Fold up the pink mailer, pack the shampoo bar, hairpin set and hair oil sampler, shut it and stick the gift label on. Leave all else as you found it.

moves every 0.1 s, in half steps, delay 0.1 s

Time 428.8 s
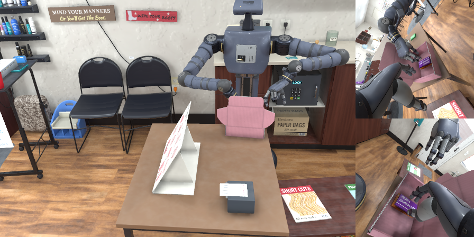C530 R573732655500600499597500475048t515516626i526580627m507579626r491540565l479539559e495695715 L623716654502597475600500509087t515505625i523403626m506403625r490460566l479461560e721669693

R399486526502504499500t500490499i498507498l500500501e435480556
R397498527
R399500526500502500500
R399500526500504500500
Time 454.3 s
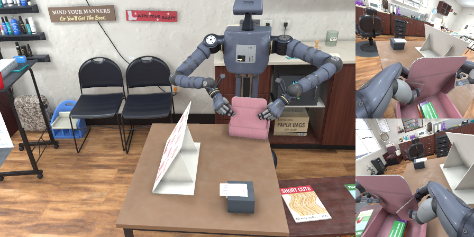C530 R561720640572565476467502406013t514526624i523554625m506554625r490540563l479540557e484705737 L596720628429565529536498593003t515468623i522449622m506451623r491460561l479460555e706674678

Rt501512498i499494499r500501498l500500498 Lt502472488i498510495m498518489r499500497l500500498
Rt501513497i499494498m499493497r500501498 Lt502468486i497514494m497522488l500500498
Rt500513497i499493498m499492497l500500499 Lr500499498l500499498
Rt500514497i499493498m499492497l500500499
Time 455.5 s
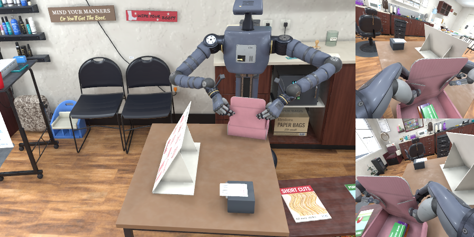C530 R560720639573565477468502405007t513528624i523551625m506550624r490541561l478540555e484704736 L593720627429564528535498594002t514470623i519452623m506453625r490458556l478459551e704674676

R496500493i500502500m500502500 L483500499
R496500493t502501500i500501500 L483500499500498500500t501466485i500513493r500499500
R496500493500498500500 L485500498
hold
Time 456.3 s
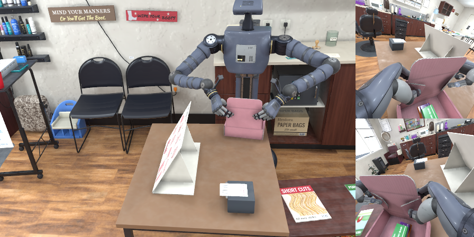C530 R559720637573565478469502405012t514526624i523553625m506553624r490541561l478540555e483703735 L590720627429565527534498594002t515470623i521452623m506453625r490457556l478459551e701674674

Rt501501501 Lt499467486i498510495m497519487
Rt501504500i500501500m500501500r500500504 Li495505498m497518488
Rt503520495i498492497m500495496r500501499l500500499 Lt499465484i495506497m497519487
Rt505533488i497485494m499488492r500500497l501500497 Li495507496
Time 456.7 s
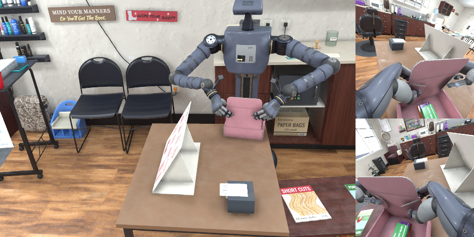C530 R559720637573565478469502405011t514527624i524555625m506553625r490540566l479539560e483703735 L589720627429565527534498594003t514470624i524452623m506454625r490457556l478459551e701674674

Rt505535484i496483492m499484490r500500497 Lt499471489m497517489r500499499l500499499
Rt504530486m499484490r500500497l501501497 Lt498476492i499506497m498515491
Rt504531485i494483493m500483490r500500497 Li499507497
Ri492485493r500500497l500500498 Lt498472489i499508496m497516490
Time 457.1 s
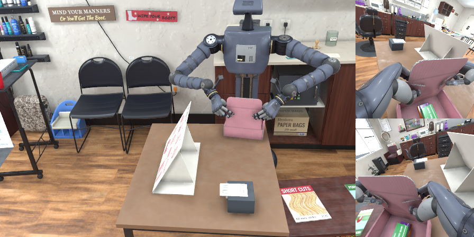C530 R559720637573565478469502405001t515534623i527550623m505550623r490540562l479540556e483703735 L589720627429565527534498594003t514471624i522452623m506454625r490456555l478458550e701674674

Rt504532485r500500497l500500498 Lt498471489
Lt497475491i498505498m498514491
Rt504533484i494484492r500501497l500501498 Lt498473490m497515491
Lt499470488i497507496m497516489l500500501
Lt499467485i497511494m497518487
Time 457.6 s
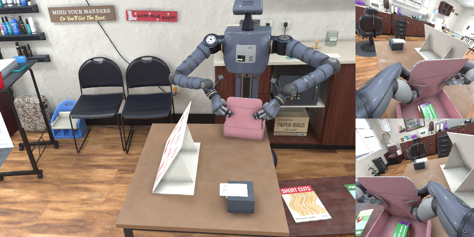C530 R559720637573565478469502405001t515534623i525550624m506550624r490541558l479541553e483703735 L589720627429565527534498594003t514471624i522452623m507454625r490456555l478458550e701674674

Rr499501499l500501498 Lt500465485i498512494m497519487
Lt499468487i499511495m497517489
Lt500465484i500514492m497519487
Rt502521492i496490495m499490494 Lt499478493i502510495m499512493
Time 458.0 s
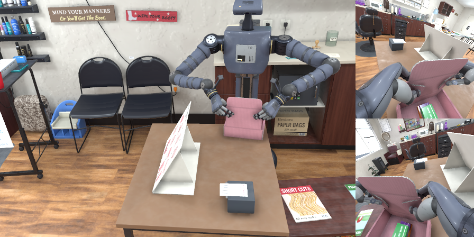C530 R559720637573565478469502405001t515534623i525550624m506550624r490542557l478542551e483703735 L589720627429565527534498594002t513471624i519453623m506454625r490456555l478458551e701674674

Rt500504499i499498499m500498499l500500501 L500502500t500496499i500501499m500502499
Rt500499500i500501500m500501500 Lt500501500i496499500m500499500
Rt501498500i501503500m502502500 Lt499502500i496497500m500497500
Rt501497500i501504500m501504500r501500500 Lt499502500i497496500m500496500
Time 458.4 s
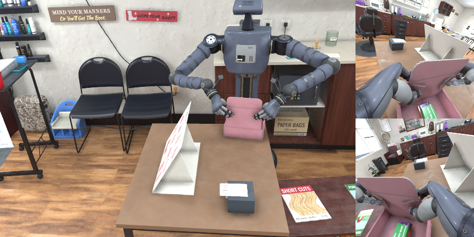C530 R559720637573565478469502405006t514531624i525552625m505552624r490542557l478542552e483703735 L589720627429565527534498594007t514474624i518452623m506452625r490456555l478458551e701674674

Rt500495500i501510500m501509500r500499501l501499501 Lt500504499i499492501m500491500r500501501l500501501
Rt501487500i501521501m501517500r500500503l501498503 Lt501511499i500481502m500479500r500503503l501502504
Rt501478500i499524501m500522501r500499504l500500503 Lt502519499i502476503m500477501r500502506
Rt501478499m500518501l500499504 Lt502519500m500484500r500501504l501502505
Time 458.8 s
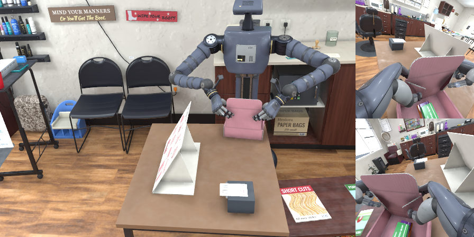C530 R559720637573565478469502405037t515518624i526571626m506569625r490541560l478540554e483703735 L589720627429565527534498594037t514485624i518435625m506432626r490459559l478460554e701674674

Rt501483499i498508500r500498504l500500502 Lt502514500i504486501m500488500r500501507l500500503
Rm500504500l500500502 Lt501507499i504493500r500501505l500500503
Rt501497500r500499503l500500502 Lt501501500l500500502
Rt500506501r500500502 Lt500498500i502498500
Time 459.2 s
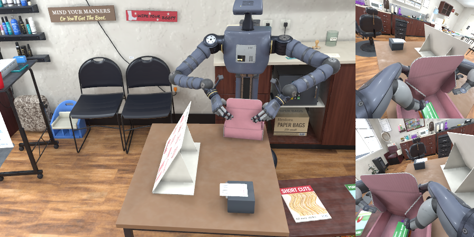C530 R559720637573565478469502405063t516501623i524579626m506579625r490539564l478540557e483703735 L589720627429565527534498594063t515499623i523422625m506421626r490460565l478460558e701674674

Rt500509501 Lt500496501i501499500r500500501
Rt499511501r500501501l501500501 Lt500495500l501500501
Rt500509501r500501501 Lt500494501
Lt500494500
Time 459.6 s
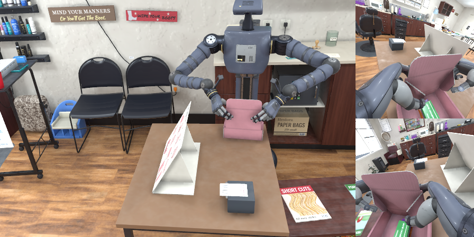C530 R559720637573565478469502405053t515511624i524579626m506579625r490540565l479540559e483703735 L589720627429565527534498594059t515494624i524421625m506420626r490460566l479460559e701674674

Rt500503500l500499501 Lt500495500l500501501
Rt500499500 Lt500496500
Lt500497500
R498500501t500498500 L502500499500498500500
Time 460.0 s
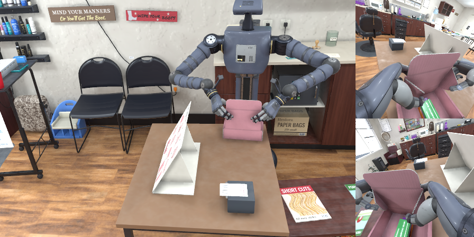C530 R559720637573565478469502405052t515512625i524579626m506579625r490540566l478539560e483703735 L589720627429565527534498594055t515490624i524421625m506420626r490460566l479461560e701674674

R495500504500498500500 L507500502
R493500506502496499500 L512500505502496499500
R493500506502496499500 L513500509502496499500e513494509
R493500506502494499500t500503500 L513500509502500499500t499499501e510488506
